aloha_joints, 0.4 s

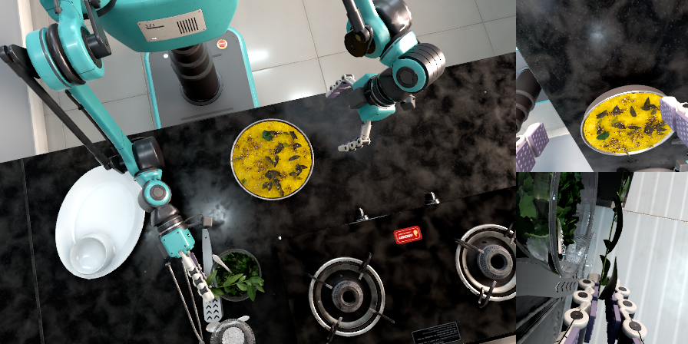R joints -7 73 160 61 12 31, 824 -37 942, 95 29 -10, 11 -1 99, 8. L joints 28 33 130 19 100 62, 512 338 1022, -1 -37 -93, 100 -3 0, 116. Torso joints 229. Camera 738 112 1863, -18 3 -98, 22 98 -1
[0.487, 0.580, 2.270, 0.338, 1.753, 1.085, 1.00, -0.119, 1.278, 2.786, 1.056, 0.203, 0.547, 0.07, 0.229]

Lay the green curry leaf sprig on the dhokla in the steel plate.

[0.487, 0.580, 2.270, 0.338, 1.753, 1.085, 1.00, -0.104, 1.158, 2.785, 1.272, 0.345, 0.303, 0.07, 0.229]
